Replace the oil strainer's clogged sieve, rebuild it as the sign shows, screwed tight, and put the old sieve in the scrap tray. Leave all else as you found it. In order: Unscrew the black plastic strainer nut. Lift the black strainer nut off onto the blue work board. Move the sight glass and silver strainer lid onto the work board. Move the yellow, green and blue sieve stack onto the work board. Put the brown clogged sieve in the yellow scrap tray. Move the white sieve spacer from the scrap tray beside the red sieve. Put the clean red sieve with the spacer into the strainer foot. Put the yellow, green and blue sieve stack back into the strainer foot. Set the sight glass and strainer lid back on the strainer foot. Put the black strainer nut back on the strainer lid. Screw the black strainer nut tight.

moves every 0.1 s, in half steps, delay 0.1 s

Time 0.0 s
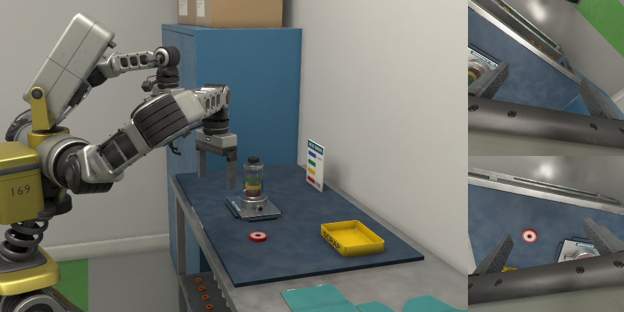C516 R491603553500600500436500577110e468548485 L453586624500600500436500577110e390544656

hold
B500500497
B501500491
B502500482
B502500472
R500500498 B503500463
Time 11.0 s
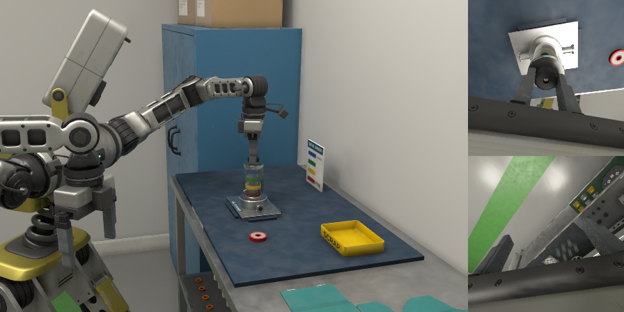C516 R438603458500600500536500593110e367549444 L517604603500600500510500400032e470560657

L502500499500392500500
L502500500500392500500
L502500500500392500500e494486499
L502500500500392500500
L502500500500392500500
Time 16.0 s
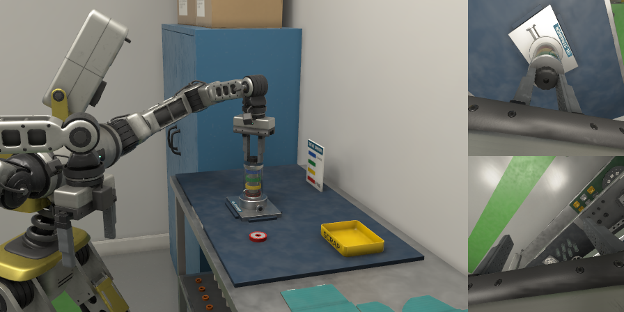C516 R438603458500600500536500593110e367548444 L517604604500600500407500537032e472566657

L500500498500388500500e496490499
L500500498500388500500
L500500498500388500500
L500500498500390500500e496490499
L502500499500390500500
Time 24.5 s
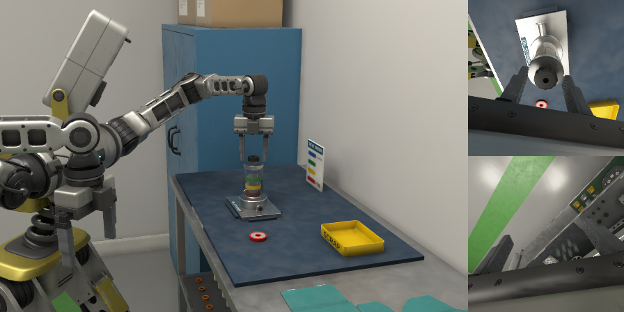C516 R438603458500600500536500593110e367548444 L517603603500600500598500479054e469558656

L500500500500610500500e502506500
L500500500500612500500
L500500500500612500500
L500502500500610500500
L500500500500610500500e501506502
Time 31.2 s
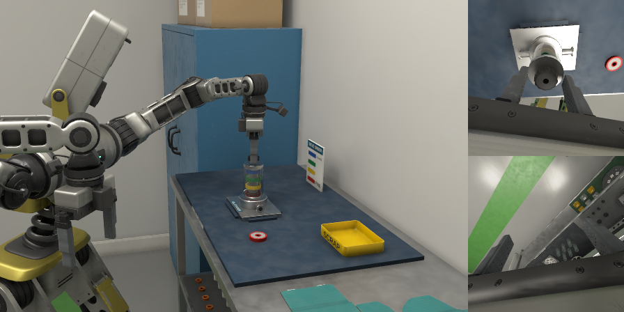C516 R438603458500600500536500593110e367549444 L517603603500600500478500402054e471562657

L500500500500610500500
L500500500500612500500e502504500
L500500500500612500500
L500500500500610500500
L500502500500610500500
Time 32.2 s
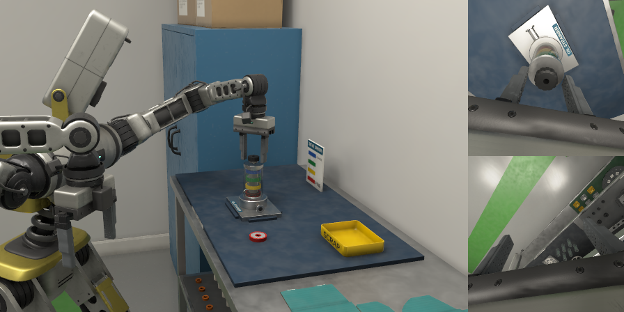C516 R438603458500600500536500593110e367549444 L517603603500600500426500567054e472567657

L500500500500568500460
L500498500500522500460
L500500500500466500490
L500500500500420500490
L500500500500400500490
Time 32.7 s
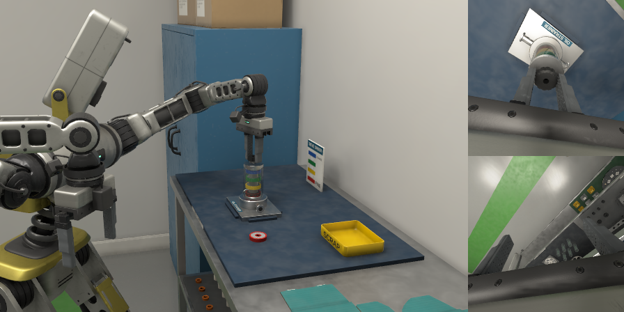C516 R438603458500600500536500593110e367548444 L517603603500600500433500574032e472566657

L500500498500398500500e496490499
L500500498500398500500
L500500498500396500500
L500500500500396500500
L500500500500398500500e496492501
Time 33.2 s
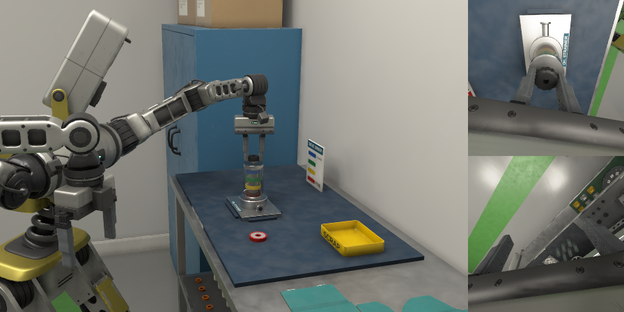C516 R438603458500600500536500593110e367549444 L517603603500600500403500478032e472565657

L500500498500398500500
L500500498500398500500
L500500498500398500500
L500500498500398500500e496492501
L500500498500398500500
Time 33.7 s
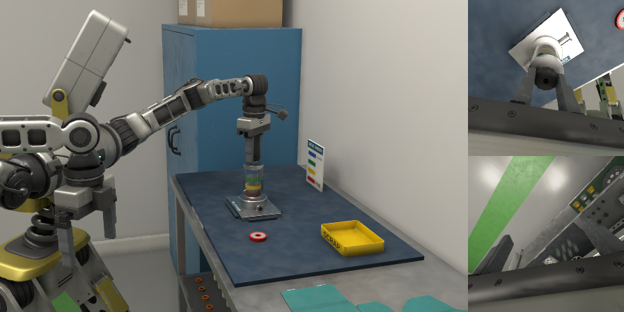C516 R438603458500600500536500593110e367549444 L517603603500600500453500412032e471564657

L502500499500396500500
L502500499500396500500e494490501
L502500500500398500500
L502500500500398500500
L502500499500398500500
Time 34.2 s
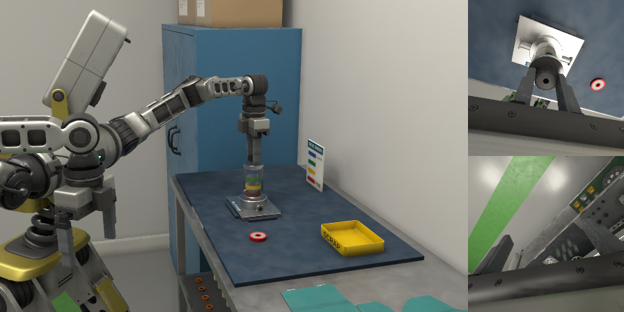C516 R438603458500600500536500593110e367549444 L517603603500600500546500411032e470561657

L502500499500398500500e494488499
L502500500500396498500
L502500500500396498500
L502500500500398500500
L502500500500398500500e494486499
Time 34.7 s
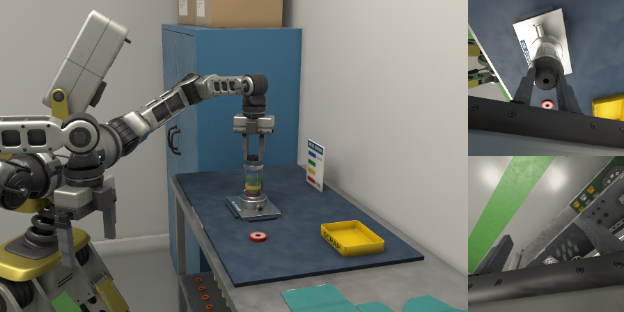C516 R438603458500600500536500593110e367549444 L517603603500600500600500496032e469559656

L502498500500404500500
L500496500500440500500
L500492500500478498500
L500488500
L500486500
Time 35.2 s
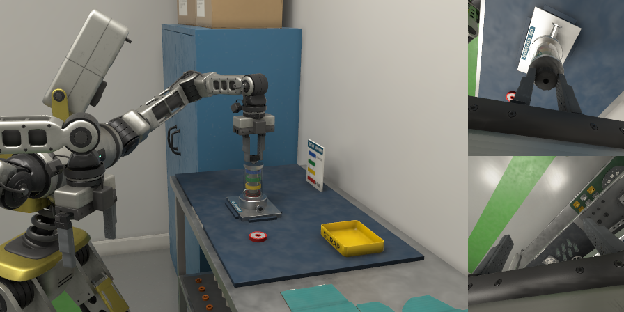C516 R438603458500600500536500593110e367548444 L517603603500600500591500542032e468557656

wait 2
L500492500
L500498500500508500522
L500500500500544500500
L500502500500582500500
L500504500500598500500
L500502500500602500500e502506500
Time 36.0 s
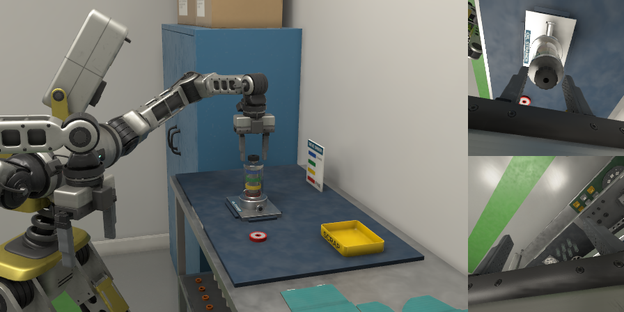C516 R438603458500600500536500593110e367548444 L517603603500600500600500502054e469559656

L500500500500602500500
L500500500500602498500
L500502502500602498500
L500500500500596500460
L500500500500564500460e502500499
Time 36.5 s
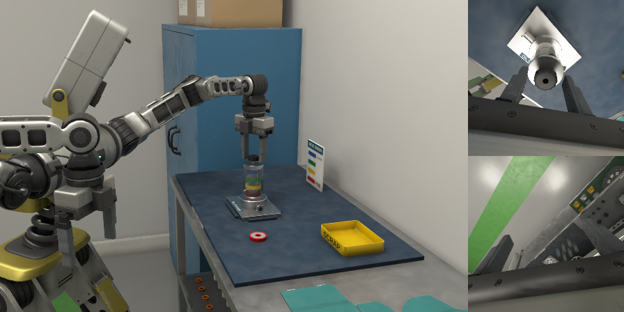C516 R438603458500600500536500593110e367549444 L517603603500600500559500419054e470561657

L500500500500534500460
L500500500500552500490
L500500500500588500490
L500500500500606500490
L500500500500594500500e502502499
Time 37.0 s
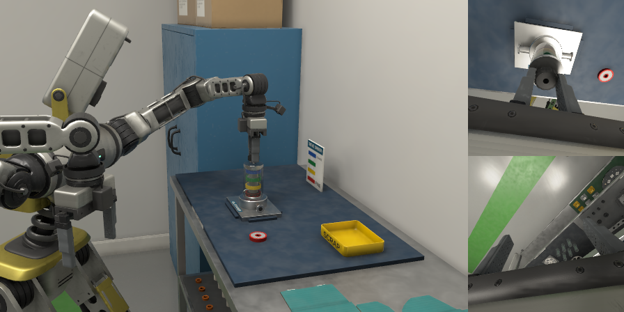C516 R438603458500600500536500593110e367548444 L517603603500600500509500400032e471562657

L500500500500520500500
L500500500500440500500
L500500500500400500500
L500500500500394500500e496490499
L500500500500394500500
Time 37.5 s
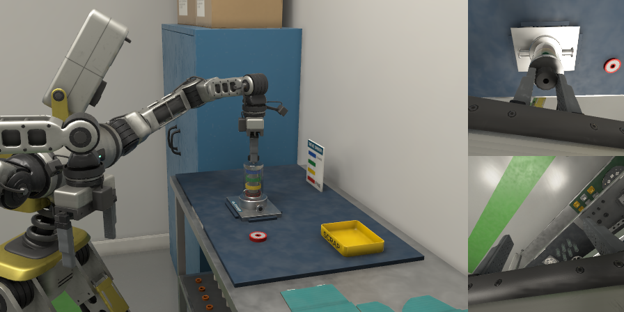C516 R438603458500600500536500593110e367548444 L517603603500600500523500403032e470561657

L500500500500394500500
L500500498500394500500
L500500498500394500500e495486497
L500500500500394500500
L500500500500394500500
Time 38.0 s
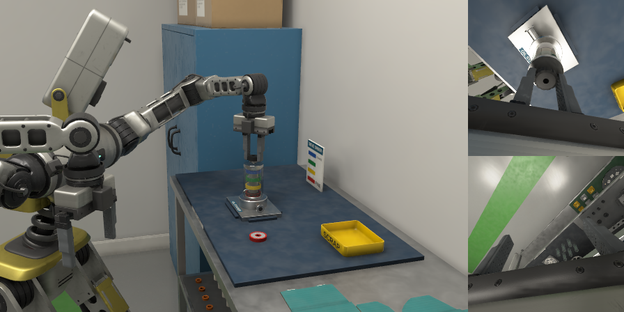C516 R438603458500600500536500593110e367548444 L517603603500600500590500457032e469559657

L500500500500394500500
L500500500500400500500e495486497
L500496500500438500500
L500492500500478500500
L500492500
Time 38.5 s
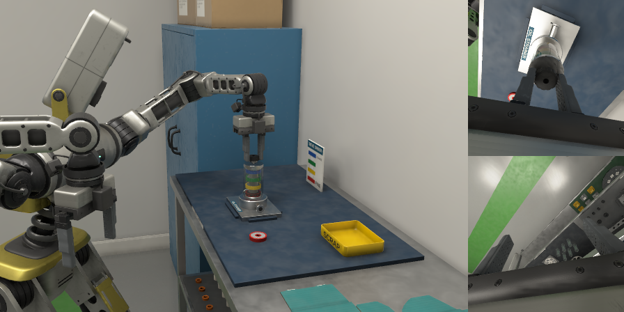C516 R438603458500600500536500593110e367548444 L517603603500600500592499540032e468557656

L500492500
hold
hold
hold
L500490500
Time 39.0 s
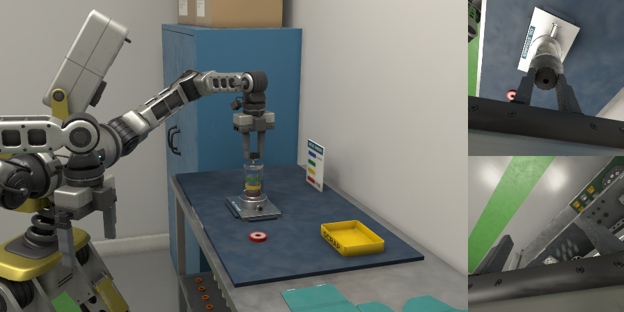C516 R438603458500600500536500593110e367548444 L517601603500600500591499541032e468556656

L502480500500502500500
L508482508500508500500
L514490520500516500500
L523506530500528500500
L530518538500536500500
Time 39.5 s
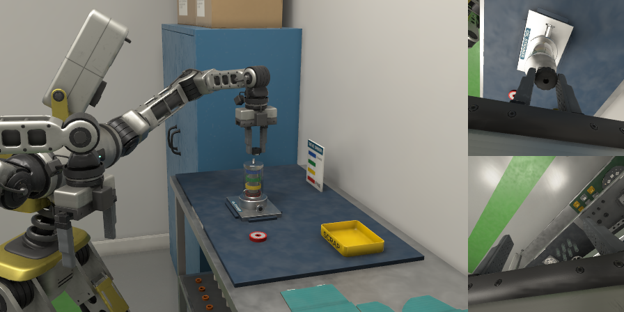C516 R438603458500600500536500593110e367548444 L520598607500600500595500530032e468557656

L533528543500538500500
L533534543500538500500
L533536543500538500500
L533538543500538498500
L533542543500538498500
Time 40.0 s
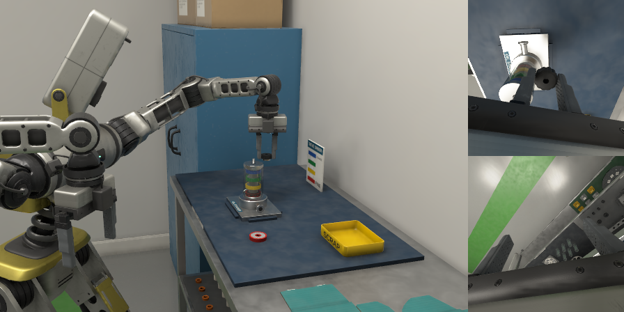C516 R438603458500600500536500593110e367549444 L529607619500600500600500494032e469563659

L533546543500538500500
L533554541500538500500
L531564541500538498500
L528578538500534498500
L525586533500530498500
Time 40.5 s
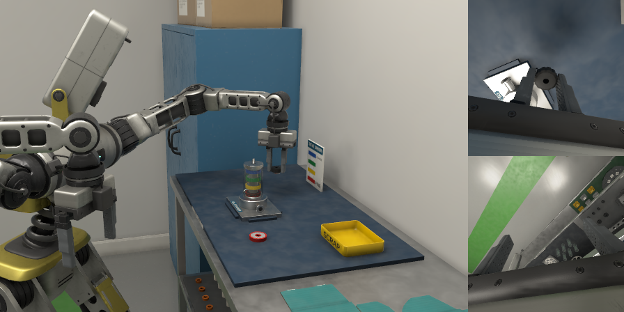C516 R438603458500600500536500593110e367549444 L536622629500600499593500463032e471568660

L518580521500520500500
L510564511500510500500
L503544503e503526503
L500526500
L498512500
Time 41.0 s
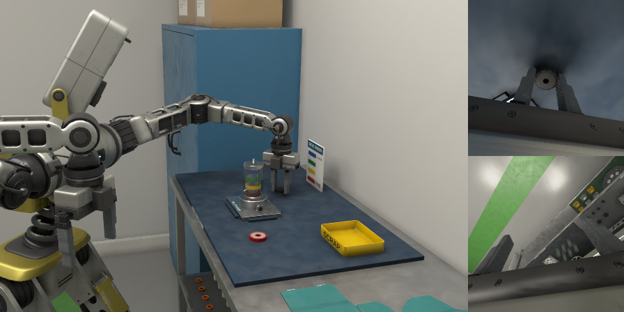C516 R438603458500600500536500593110e367548444 L540640633500600500587500451032e473577660

L500502500
hold
hold
L500502500500502500532
hold
L500500500500500500500
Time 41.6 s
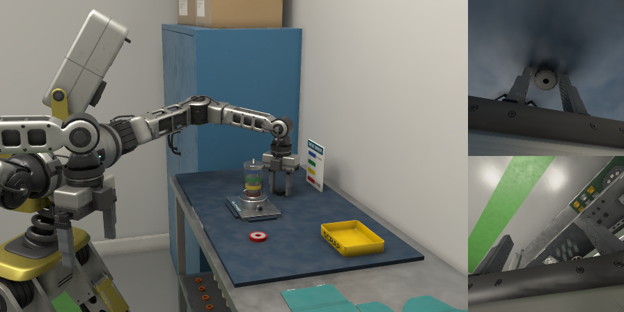C516 R438603458500600500536500593110e367548444 L540640633500600500587500451064e473577660

hold
L499494498500502500500
L494484492500506500500
L488466483500514500500
L480446472500524500500
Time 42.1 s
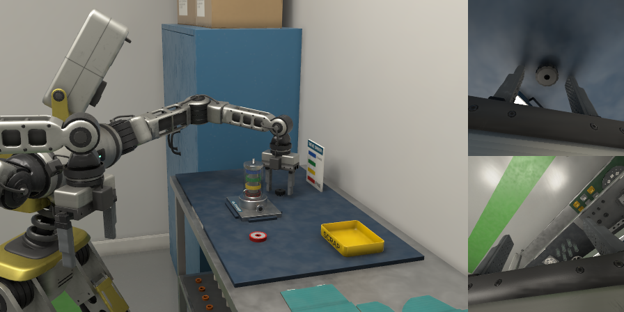C516 R438603458500600500536500593110e367548444 L538636631500600500584500446064e472576660

L473434467500532500500
L470428462500534500500
L470426462500534500500
L471424460500534500500
L470424462500534500500
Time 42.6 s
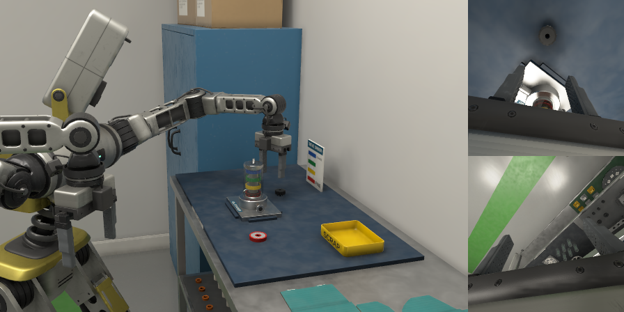C516 R438603458500600500536500593110e367548444 L531619622501600500566499425064e471572661

L470424462500536502500
L470426462500536502510
L470432462502534500500e502466482
L470444462502534500500
L470458462500534500500
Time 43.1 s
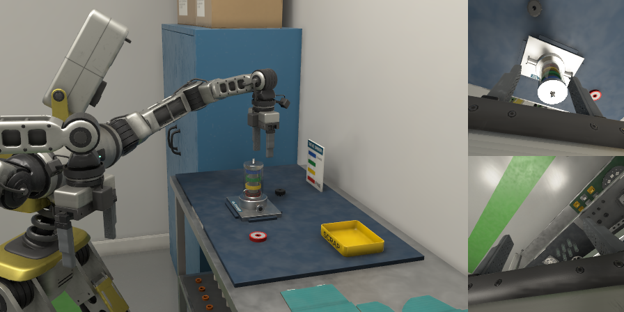C516 R438603458500600500536500593110e367549444 L522598611500600500535500406074e471563657

L474486465500532502500
L479518470500526502500
L483550477500520500500
L489574485498512500500
L496572493498506500500
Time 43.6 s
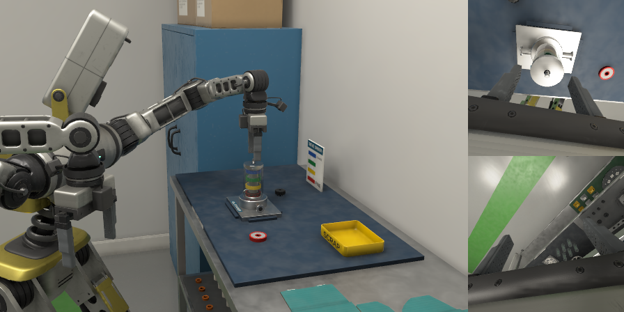C516 R438603458500600500536500593110e367549444 L517603604500600500514500401074e472564657

L499554498
L500530500
hold
hold
hold
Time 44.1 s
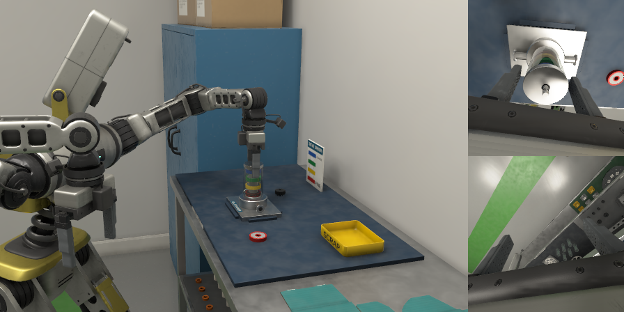C516 R438603458500600500536500593110e367549444 L517613603500600500512500401074e472568659

hold
L500500500500500500460
L500500500500500500460
L500500500500500500460
L500500500500500500490
L500498500500500500490
L500490500500500500490
L500476502
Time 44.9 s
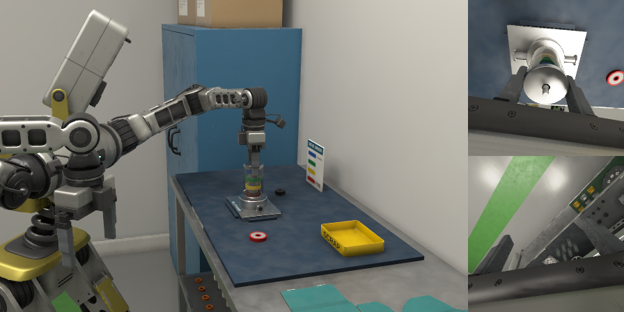C516 R438603458500600500536500593110e367549444 L517612603500600500513500401057e472568659

L500450500e498476491
L500428500
L500412500
L500406500
L499406498
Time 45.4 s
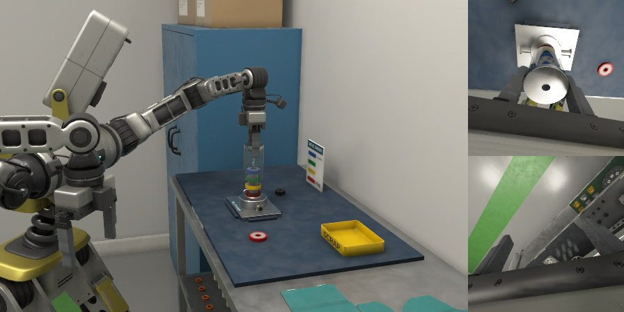C516 R438603458500600500536500593110e367549444 L517593604500600499513499401057e471561655

L500410498502502500500e493446471
L506422501500506500500e488442472
L511440505500512500500e490456475
L521472507500520500500e501480480
L531500508500528500500e508498485
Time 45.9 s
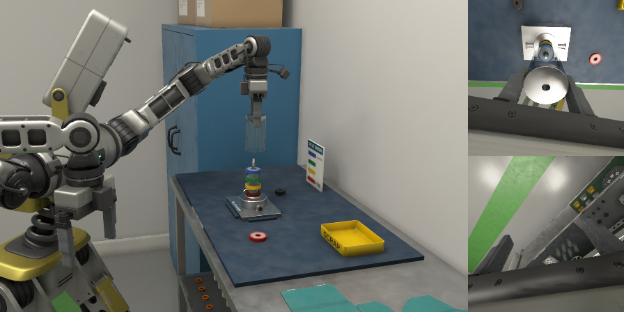C516 R438603458500600500536500593110e367548444 L519576604500600500503500400057e470550648

L537526509500532500500
L538542511500536498500
L540554512500538498500
L540560512500538500500
L541566510500536500500
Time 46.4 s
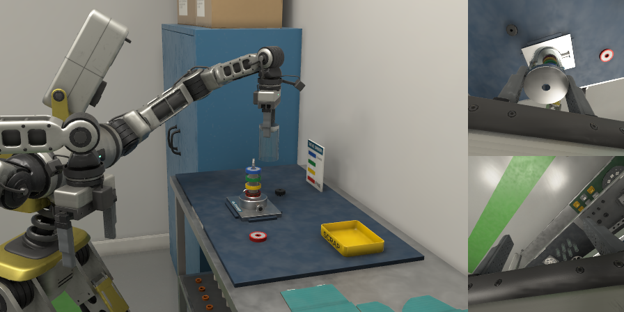C516 R438603458500600500536500593110e367548444 L530588607500600500470500405057e474555647

L541568510500536500500
L540570512500538500500
L538572511500538498500
L538574511500538498500
L537574509500536500500
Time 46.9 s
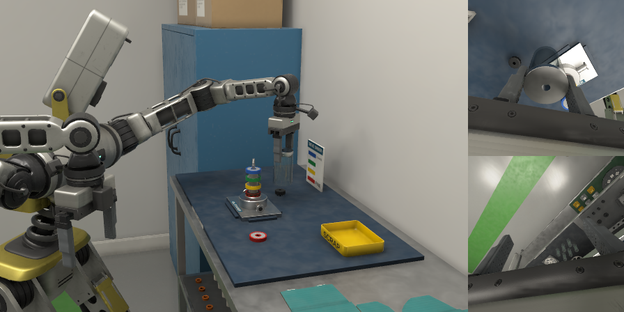C516 R438603458500600500536500593110e367548444 L540606610500600500441500419057e478562646

L529568507500526500500
L519556505500518500500
L510536502498510500500
L504522501
hold
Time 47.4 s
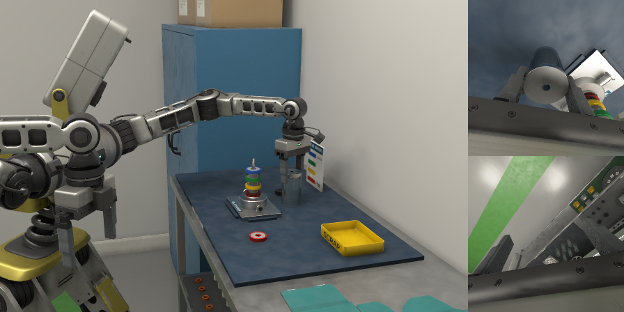C516 R438603458500600500536500593110e367548444 L546623611499600499427499431057e482570645

L498500500
hold
hold
L500502500500500500517
hold
hold
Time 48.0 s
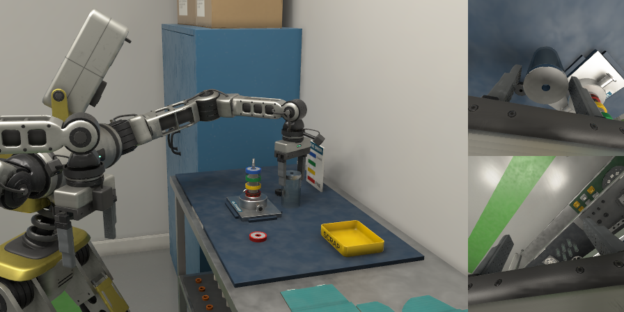C516 R438603458500600500536500593110e367548444 L546623611500600500427499431074e482570645

hold
L500492500
L500478500
L498454500500502500500
L496426499
L492408498500506500500
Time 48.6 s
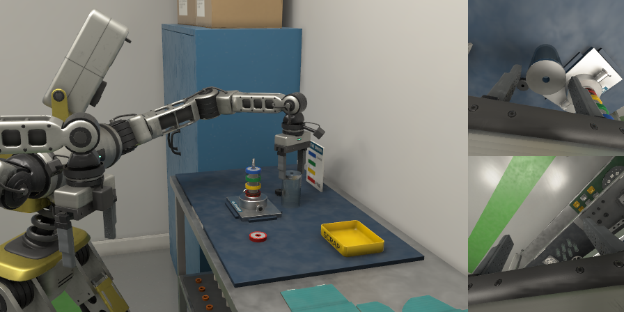C516 R438603458500600500536500593110e367548444 L546616612500600500427499432074e482569644

L488400497502512500500
L481402495502518500500
L471406491500526500500
L466422489500532500500e484464498
L463446491500534500500
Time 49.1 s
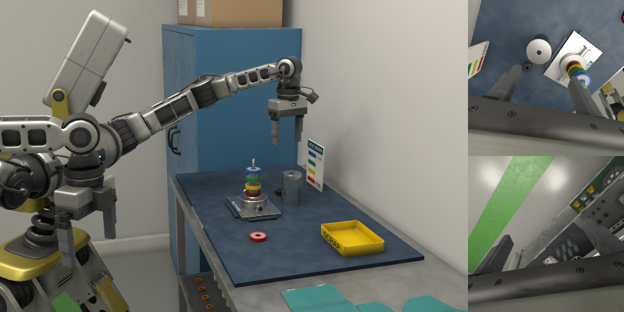C516 R438603458500600500536500593110e367548444 L540590610500600500416500445074e480559641

L461468490500536500500
L461482490500536500500e481486518
L462492489500536500490e481486520
L462502489500534500500
L461516490500534502500
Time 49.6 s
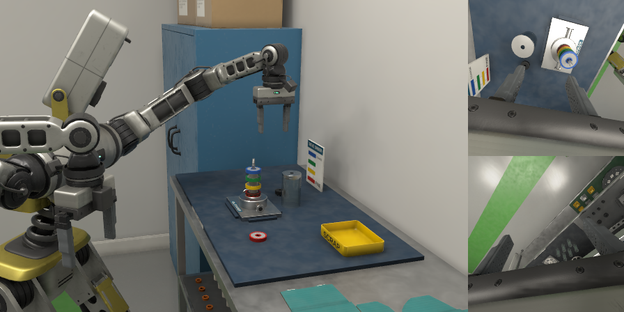C516 R438603458500600500536500593110e367548444 L530583607500600500403500476064e475554645

L461528490500536502500
L464546489500536500500
L466570489500534500500
L471588491500528502500
L479598495500520502500
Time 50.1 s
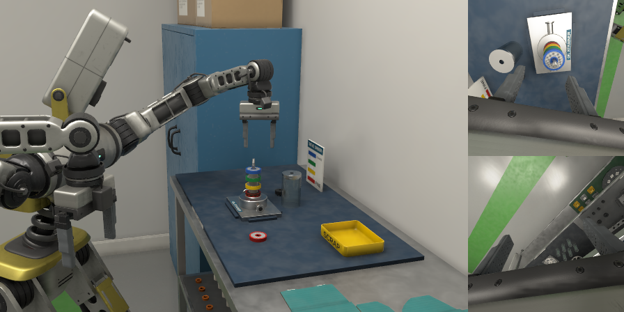C516 R438603458500600500536500593110e367548444 L520596604500600500400500509064e472560654

L484600496500512500500e495532521
L490598498500508500500
L496580499
L500556500
L500530500
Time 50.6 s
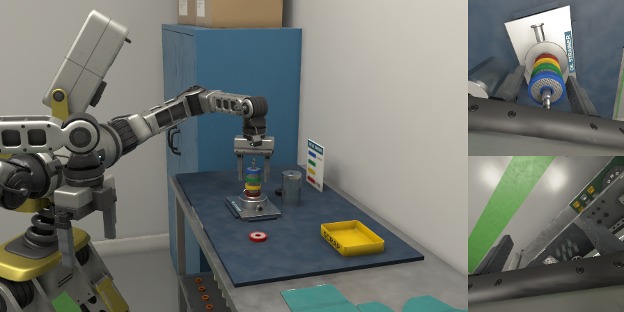C516 R438603458500600500536500593110e367549444 L517620604500600500402500518064e472569659

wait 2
L500500500
hold
L500500500500500500460
L500500500500500500460
L500500500500500500460
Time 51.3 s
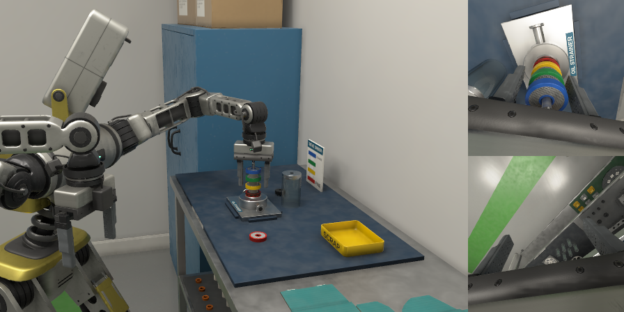C516 R438603458500600500536500593110e367549444 L517623603500600500402500518062e472570659

L500500500500500500490
L500494500500500500490
L500486500500500500490
L500468500
L498448500
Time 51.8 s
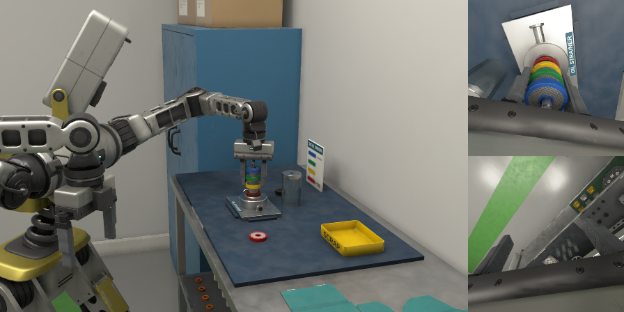C516 R438603458500600500536500593110e367549444 L517622603500600500402500518045e472570659

L500430500
L500418500e499468487
L500414500500502500500e497464487
L497418503500504500500e497468487
L496436509500506500500
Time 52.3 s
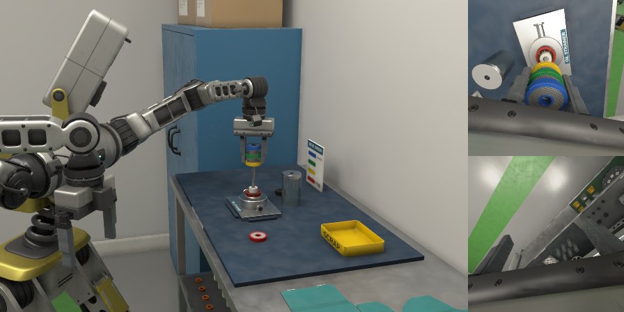C516 R438603458500600500536500593110e367548444 L517603604500600500402500518045e471564657

L494458517500512500500
L489484526500520500500
L485510537500528500500
L481532545500532500500
L480548549502534500500
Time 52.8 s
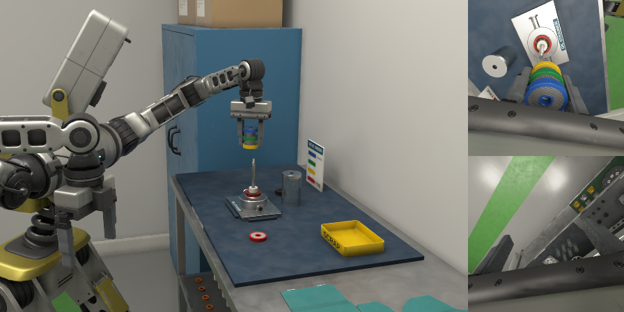C516 R438603458500600500536500593110e367548444 L514595611500600500407500536045e467565662

L479558551502536500500
L480564549500536500500
L480568549500534500500
L480570549500534500500
L477570550500536500500
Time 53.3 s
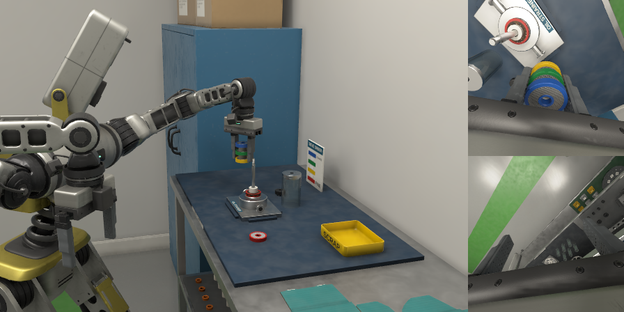C516 R438603458500600500536500593110e367549444 L508612624500600500424500564045e457579673

L478570548500536500500
L480572549502536500500
L480572547502534500500
L484566539500530500500
L488556530500522500500
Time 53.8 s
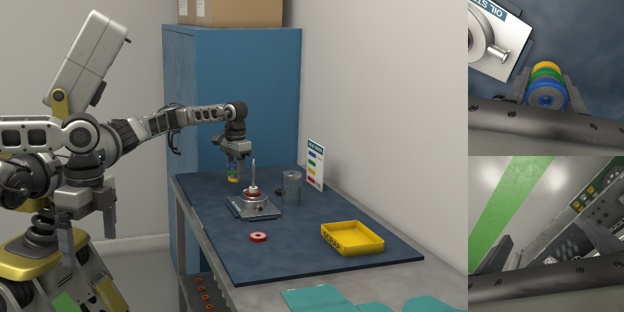C516 R438603458500600500536500593110e367549444 L503632637500600500449500586045e445590680

L491542518500514500500
L496528507e489512501
L500514502e498510500
hold
L500500500
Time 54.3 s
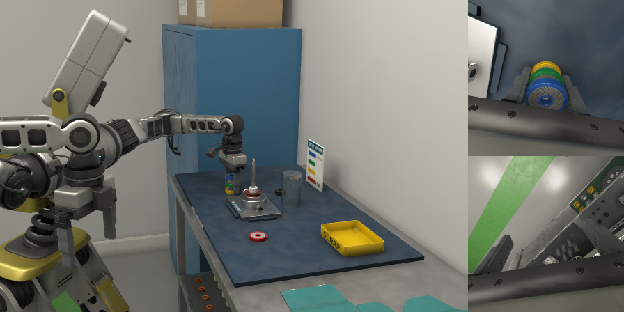C516 R438603458500600500536500593110e367549444 L501640641500600500456500590045e442593681

hold
hold
L500502500500500500518
hold
hold
hold
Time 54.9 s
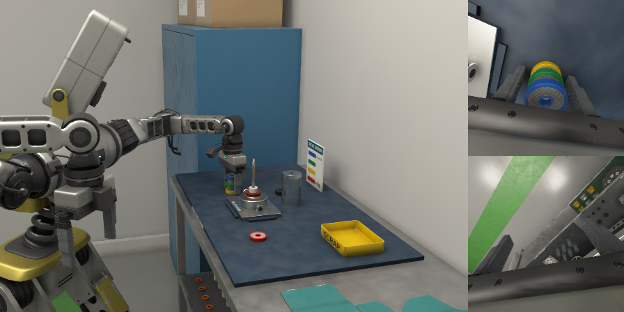C516 R438603458500600500536500593110e367549444 L501640641500600500456500590063e442593681

L500490500
L500476500
L500450498
L501422496500502498500
L502402492501504496500
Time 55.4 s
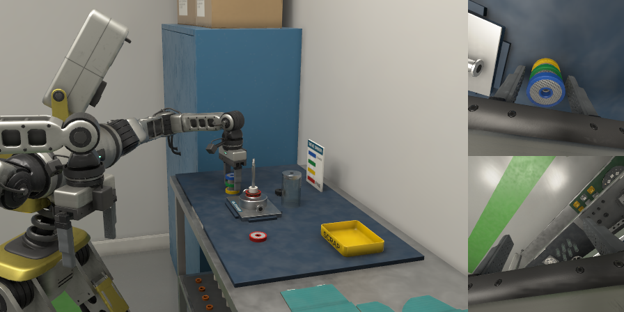C516 R438603458500600500536500593110e367549444 L501635641500600500456500590063e442592681

L503394488503504495500
L505396481504508491500
L508404469508514485500
L510426459509518480500
L514458450510520476500
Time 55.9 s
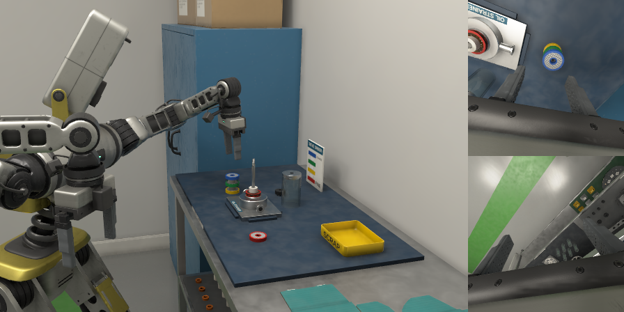C516 R438603458500600500536500593110e367548444 L502607636509600503463500593063e450585678

L515490446509522473500
L516516444507524473500
L516534444505524470500
L518542445503524470500
L520548443503524472500
